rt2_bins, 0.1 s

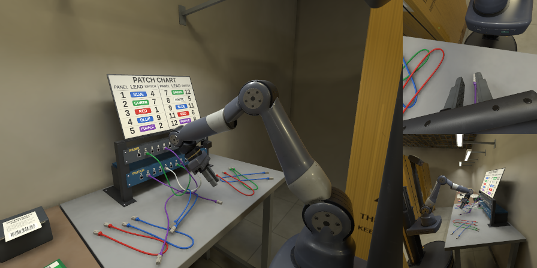R 437 22 941, -53 -28 -80, -46 89 0, 24. Base. Camera -25 585 1298, 66 -71 -22, -74 -68 -3

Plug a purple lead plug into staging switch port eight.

0 128 128 120 125 134 127 200 128 128 128
